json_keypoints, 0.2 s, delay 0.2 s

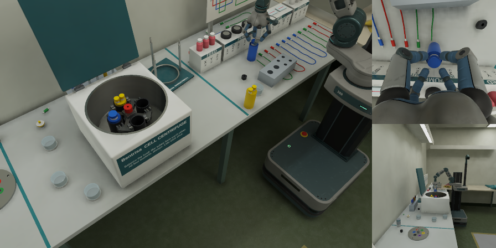R 154 -534 135, 0 0 -100, 75 -67 0, 44, tips 0 -32 157, 32 0 157, 0 32 158, -32 0 157. Base. Camera 1267 300 1053, -39 -51 -77, -78 62 -1
{"arm": {"points": [153.8, -534.3, 254.9, 129.7, -512.6, 134.9, 177.6, -555.4, 134.8], "thumb": [0.0, -31.6, 157.5], "index": [31.6, 0.0, 157.2], "middle": [0.0, 31.7, 157.5], "ring": [-31.7, 0.0, 157.3]}, "base": [0.0, 0.0, 0.000]}

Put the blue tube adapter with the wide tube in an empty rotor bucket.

{"arm": {"points": [153.8, -534.3, 266.2, 119.3, -503.3, 146.3, 187.9, -564.5, 146.0], "thumb": [0.0, -45.4, 157.5], "index": [45.4, 0.0, 157.2], "middle": [0.0, 45.6, 157.5], "ring": [-45.5, 0.0, 157.3]}, "base": [-0.1, 0.0, 0.000]}
